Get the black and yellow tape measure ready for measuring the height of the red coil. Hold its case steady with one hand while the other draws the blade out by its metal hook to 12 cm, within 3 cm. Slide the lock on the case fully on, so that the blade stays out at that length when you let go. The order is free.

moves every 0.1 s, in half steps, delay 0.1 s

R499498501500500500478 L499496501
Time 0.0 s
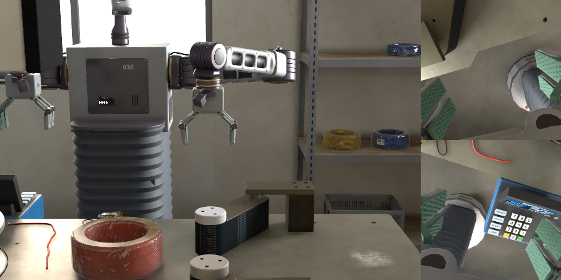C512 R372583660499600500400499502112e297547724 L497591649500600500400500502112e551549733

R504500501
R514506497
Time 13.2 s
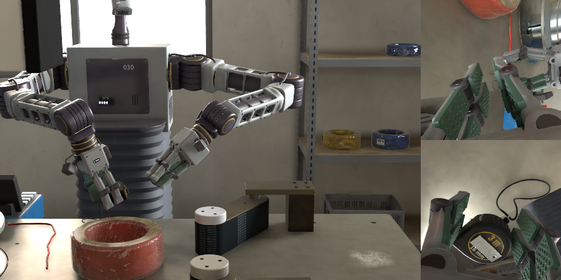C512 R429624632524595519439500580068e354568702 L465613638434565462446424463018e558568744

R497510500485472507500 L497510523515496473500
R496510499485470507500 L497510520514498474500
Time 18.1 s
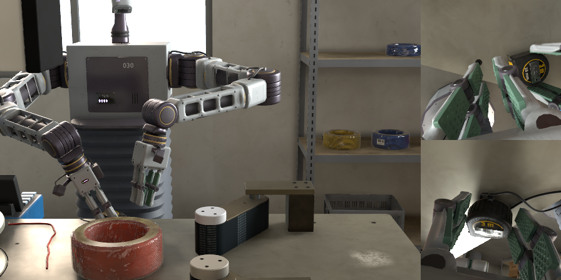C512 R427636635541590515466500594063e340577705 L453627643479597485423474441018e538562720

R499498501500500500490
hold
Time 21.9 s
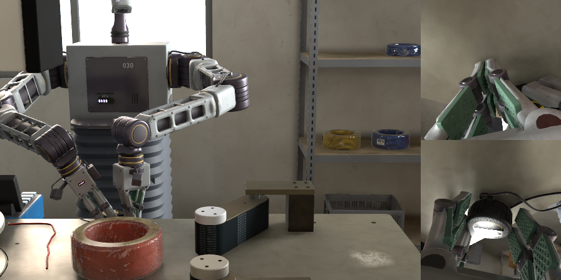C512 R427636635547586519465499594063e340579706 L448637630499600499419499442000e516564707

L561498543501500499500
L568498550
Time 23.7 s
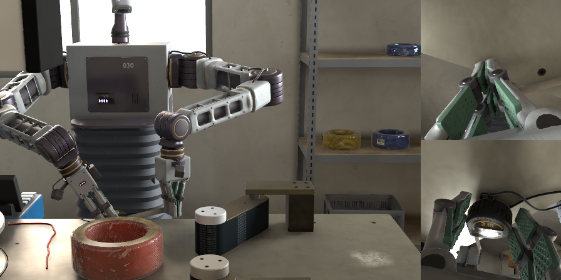C512 R427636634547586518465499594063e340579706 L472637647499600499419498441000e540563722

hold
L499496504500500500512
hold
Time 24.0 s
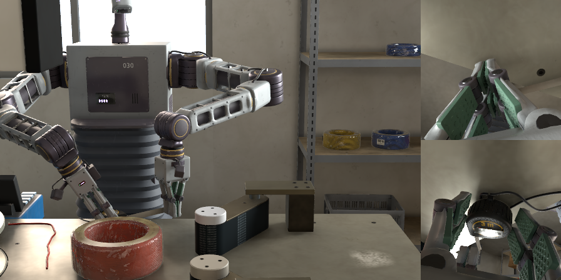C512 R427636635547586518465499594063e340579706 L472637647499600499419498441000e540563722

hold
hold
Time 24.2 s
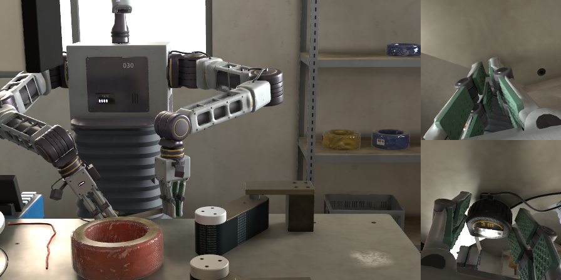C512 R427636634547587518466499594063e340579706 L472637647499600499419499441018e540563722

hold
R499496501499500501500 L499498501
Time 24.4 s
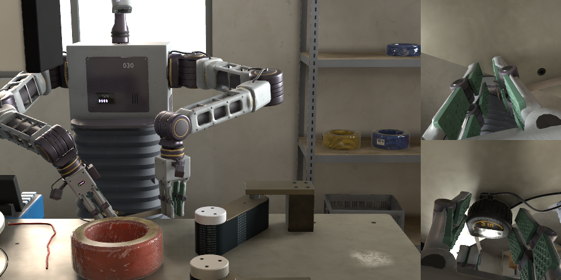C512 R427636634546587518466499594063e340579706 L472637647499600499419498441018e540563722

R500496503497500503500
R500496506496500504500
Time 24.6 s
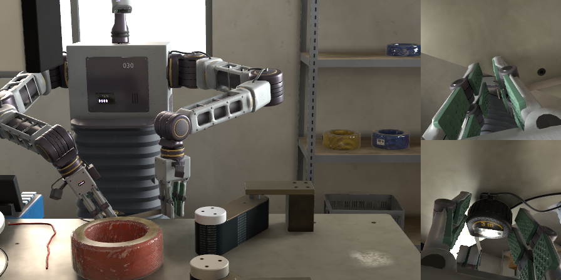C512 R427636634546587517466499594063e340579706 L472637647499600499419499441018e540563722

R499496504496500507500
R499496504496500507500
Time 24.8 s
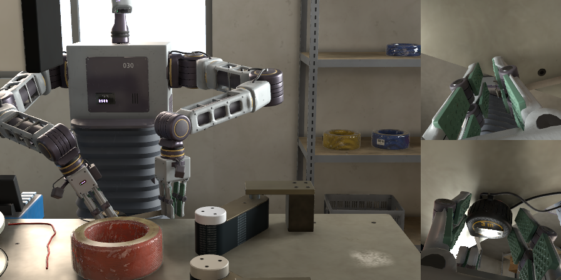C512 R427636634543589515466500594063e340578706 L472637647499600499419499441018e540563722

R501496504497500506527
R499498504497500503500
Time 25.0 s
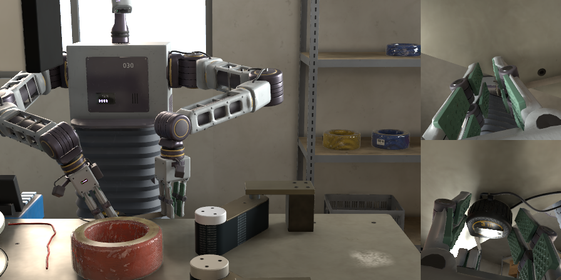C512 R427636635541590515466500594066e340577705 L472637647499600499419498441018e540563722

hold
hold
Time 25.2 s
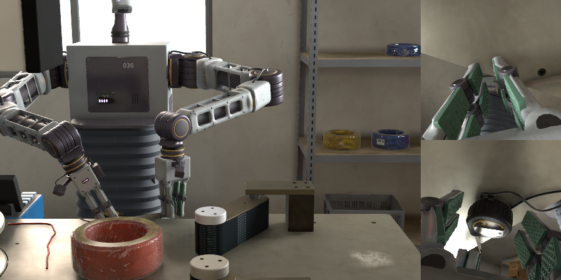C512 R427636635541590514466501594090e340577705 L472637647499600499419498441018e540563722

hold
R496492501 L504492499
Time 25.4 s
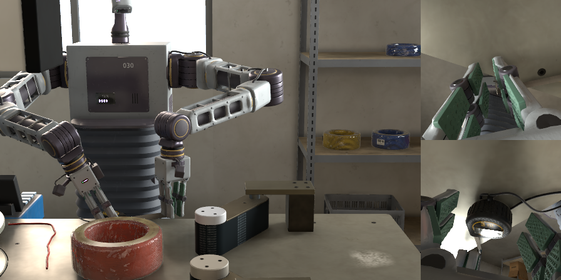C512 R427636635541590514466501594090e340577705 L472637647499600499419498441018e540563722

R493482501 L513488493501502499500
R487464499 L520476486
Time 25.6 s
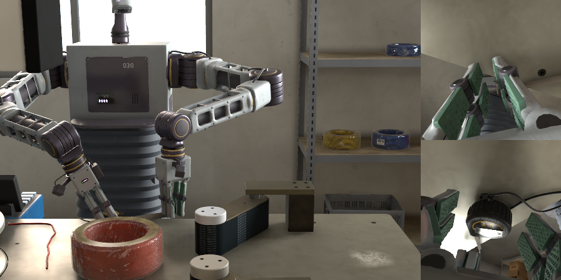C512 R427635634541590514466501594090e340577705 L474636647499600500419499442018e540563722

R482446496 L521460481499500499540
R480428495 L521438481499500499540
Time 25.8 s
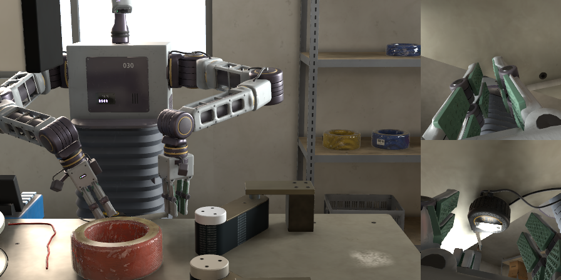C512 R424628633541590514466501594090e338574705 L477631644499600499419499442021e541562722

R482416499 L522422486500500500540
R487412499 L521416490500500500532
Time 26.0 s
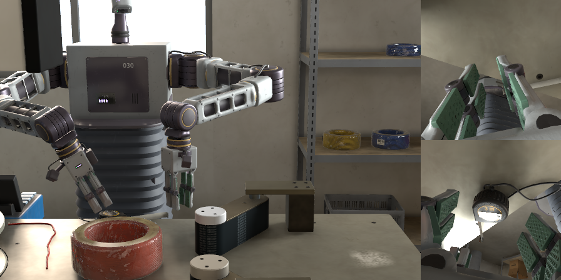C512 R423621633541590514466501594090e336571705 L479625642499600499419499442046e541559722

R493420501 L521426493
R496438501 L515440493
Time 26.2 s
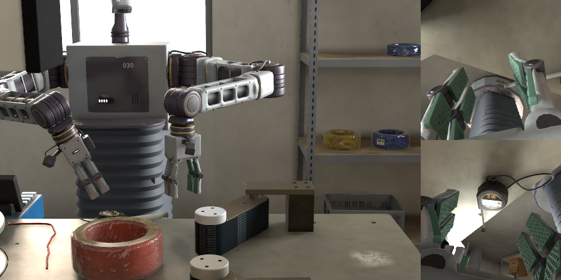C512 R422613633541590514466501594090e336567705 L481617641499600499419499442060e542556723

R496458501 L510460496
R496478501 L503478500
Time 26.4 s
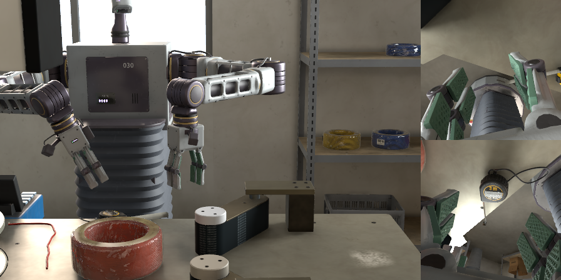C512 R422608633541590514466501594090e336565704 L482613641499600499419499442060e542555723

hold
hold
